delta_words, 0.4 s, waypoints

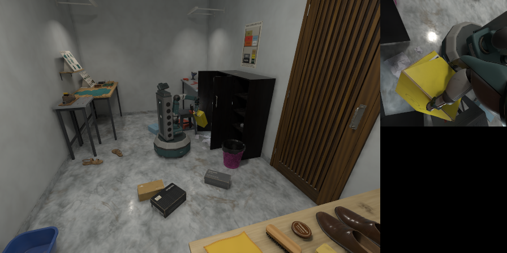R 133 924 2610, 33 82 47, -50 57 -65, 96, tips 16 -9 123, 22 112 120, 5 110 122. Base. Camera 1460, 0 41 91, 100 0 0

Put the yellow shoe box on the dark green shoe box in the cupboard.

R right 5 down 13 tipaway 3 cw 1 tipright 4 close 7t500527501i499463506m500485502 B500500499
